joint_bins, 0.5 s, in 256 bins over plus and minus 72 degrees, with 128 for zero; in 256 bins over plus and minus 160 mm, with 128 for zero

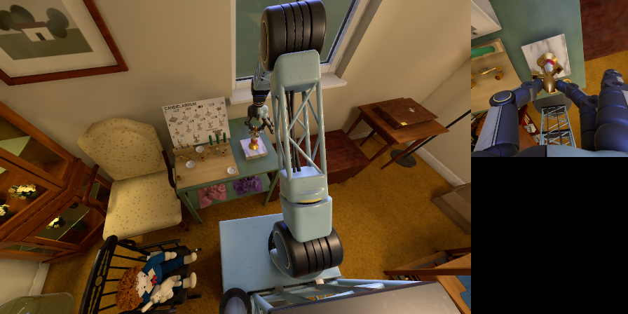R joints -5 40 -10 100 7 42 93, 740 -29 1001, -1 -3 -100, -18 -98 3, 20, tips 0 -24 175, 30 107 171, 0 20 178, -30 100 175. Torso joints 599. Base. Head -7 54. Camera 12 194 1740, 58 -7 -81, -13 -99 0

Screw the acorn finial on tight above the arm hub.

124 129 122 127 134 130 146 9 128 128 128 128 128 128 128 128 128 128 128 128 128 128 128 128 128 128
